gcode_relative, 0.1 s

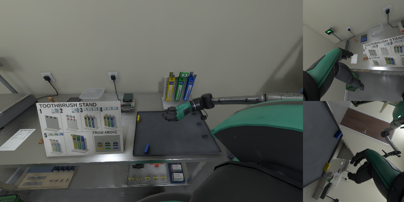R 383 -332 178, 84 38 -39, -43 90 -6, 28, tips 15 25 124, 23 69 125, 6 68 125, -10 40 66, -21 40 60. L 459 291 485, 0 1 -100, -100 0 0, 96, tips 15 12 123, 21 -106 124, 4 -106 125, -13 -107 122, -28 -104 102. Base. Head -31 39. Camera 75 -45 602, 66 -41 -63, -52 -85 0

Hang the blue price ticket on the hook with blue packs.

T1 G91 G1 X1.0 Y9.6 Z-8.7 A-1.1 B-1.3 C5.1 S29.2
